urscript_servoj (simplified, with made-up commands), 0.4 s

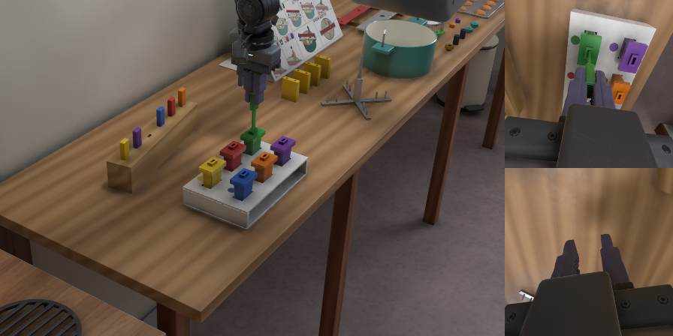R joints 80 29 -117 98 -59 -12 61, 416 -153 147, -1 0 -100, 99 13 -1, 30. L joints 82 4 -114 102 -68 -13 93, 331 -15 189, 0 0 -100, -100 6 0, 11. Torso joints 745. Base. Camera -379 1350 969, 39 -75 -53, -88 -48 4
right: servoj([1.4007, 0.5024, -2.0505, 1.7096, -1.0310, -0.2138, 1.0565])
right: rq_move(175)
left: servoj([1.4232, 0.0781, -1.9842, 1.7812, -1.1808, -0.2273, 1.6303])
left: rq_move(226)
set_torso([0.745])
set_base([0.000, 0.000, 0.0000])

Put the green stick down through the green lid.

right: servoj([1.3908, 0.3230, -2.0095, 1.3246, -1.0504, -0.0454, 0.9014])
left: servoj([1.4235, 0.0789, -1.9841, 1.7821, -1.1812, -0.2271, 1.6307])
left: rq_move(255)
